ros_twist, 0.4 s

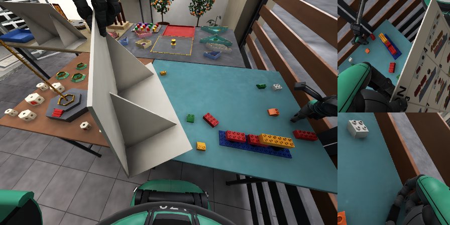R 467 -554 784, 0 -1 -100, 60 -80 0, 16, tips 17 25 108, 17 66 108, 6 45 63, -10 42 56, -22 42 51. L 406 143 1150, 4 17 -98, 24 96 17, 0, tips 25 -41 124, 23 -54 127, 5 -43 120, -10 -43 56, -22 -42 51. Base. Head 3 44. Camera 163 4 1225, 57 4 -82, 5 -100 -1

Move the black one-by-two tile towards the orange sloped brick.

right_twist: {linear: {x: 0.001, y: -0.001, z: -0.004}, angular: {x: 0.00, y: 0.00, z: 0.00}}
right_gripper: {position: 0.001}
right_thumb: {thumb_x: 0.000, thumb_y: 0.000, thumb_z: 0.000}
right_index: {index_x: 0.000, index_y: 0.000, index_z: 0.000}
right_middle: {middle_x: 0.000, middle_y: 0.000, middle_z: 0.000}
right_ring: {ring_x: 0.000, ring_y: 0.000, ring_z: 0.000}
right_little: {little_x: 0.000, little_y: 0.000, little_z: 0.000}
left_twist: {linear: {x: 0.000, y: 0.000, z: 0.000}, angular: {x: 0.00, y: 0.00, z: 0.00}}
left_gripper: {position: 0.000}
left_thumb: {thumb_x: 0.000, thumb_y: 0.000, thumb_z: 0.000}
left_index: {index_x: 0.000, index_y: 0.000, index_z: 0.000}
left_middle: {middle_x: 0.000, middle_y: 0.000, middle_z: 0.000}
left_ring: {ring_x: 0.000, ring_y: 0.000, ring_z: 0.000}
left_little: {little_x: 0.000, little_y: 0.000, little_z: 0.000}
cmd_vel: {linear: {x: 0.000, y: 0.000}, angular: {z: 0.000}}
head: {pan: 0.00, tilt: 0.00}
